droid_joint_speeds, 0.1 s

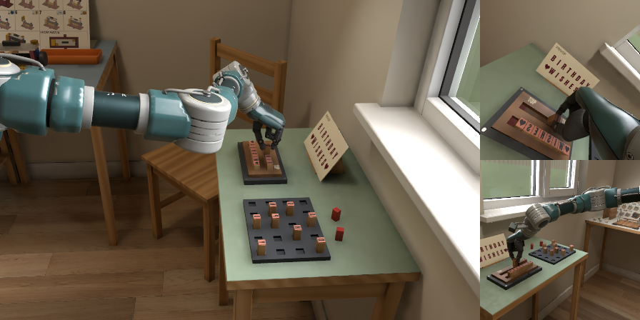R joints 74 33 -85 72 41 -77 86, 697 -206 67, 0 0 -100, 77 -64 0, 4, tips 15 34 124, 16 60 125, 7 45 63, -10 43 56, -22 42 51. Torso joints 670. Base. Camera -125 -894 687, 61 59 -53, 71 -71 3

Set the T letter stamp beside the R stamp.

[-0.02, -0.03, -0.01, -0.01, -0.06, -0.06, 0.11, 1.00, 0.000, 0.000, 0.000, 0.000, 0.000, 0.000, 0.000, 0.000, 0.000, 0.000, 0.000, 0.000, 0.000, 0.000, 0.000, 0.000, 0.000, 0.000, 0.00]
